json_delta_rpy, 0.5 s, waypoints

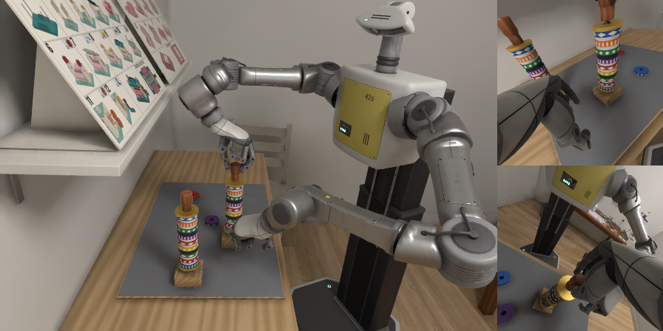R 549 3 1142, 0 0 -100, -90 44 0, 23, tips 15 30 134, 25 69 135, 7 69 135, -11 44 67. L 549 142 964, -24 -25 -94, -79 61 4, 38, tips 13 -13 128, 16 -89 130, 7 -47 80, -11 -44 71. Base. Camera 882 816 1569, -38 -82 -44, -92 40 5

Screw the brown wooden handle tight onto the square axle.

{"right": {"position": {"x": 0.2, "y": -0.3, "z": -0.2}, "rotation": {"roll": 0.1, "pitch": -0.3, "yaw": -55.8}, "grip": 0.08, "thumb": {"thumb_x": 1.0, "thumb_y": 12.4, "thumb_z": -3.0}, "index": {"index_x": -0.5, "index_y": -4.6, "index_z": -1.1}, "middle": {"middle_x": 0.0, "middle_y": -7.2, "middle_z": -2.0}, "ring": {"ring_x": 0.0, "ring_y": 1.5, "ring_z": -5.9}}, "left": {"position": {"x": -0.3, "y": -1.0, "z": 0.3}, "rotation": {"roll": 0.0, "pitch": 0.0, "yaw": 0.1}, "grip": 0.38, "thumb": {"thumb_x": -0.3, "thumb_y": 0.6, "thumb_z": 0.6}, "middle": {"middle_x": 0.0, "middle_y": 0.0, "middle_z": 0.1}, "ring": {"ring_x": 0.0, "ring_y": 0.0, "ring_z": 0.1}}, "base": {"forward": -0.2, "left": 0.2, "turn_left": 0.0}}
